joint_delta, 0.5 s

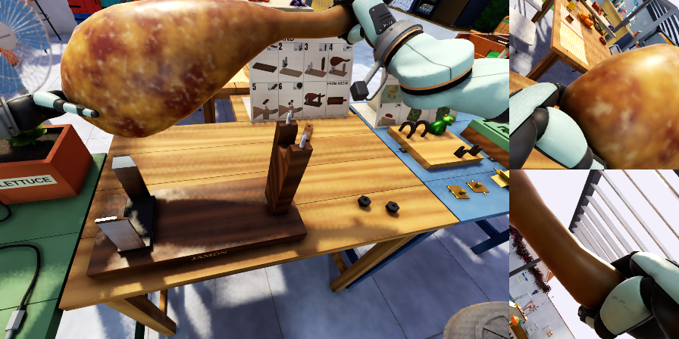R joints 60 110 -36 123 2 -39 111, 590 -345 386, 92 -5 -39, 39 25 89, 2, tips 13 31 100, 19 50 102, 5 41 101. L joints 112 71 -106 94 -142 -31 4, 611 82 262, -21 -98 -1, -92 19 34, 81, tips 2 1 104, 12 -97 99, -1 -94 104. Torso joints 164. Base. Head -21 34. Camera 204 -33 476, 62 -30 -73, -35 -93 8

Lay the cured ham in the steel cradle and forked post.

R503490498493517503473498t505531482i497481492m500496498 L505488505487497499496488t513456496i504533507m505524501 T501 B395541500 E500501
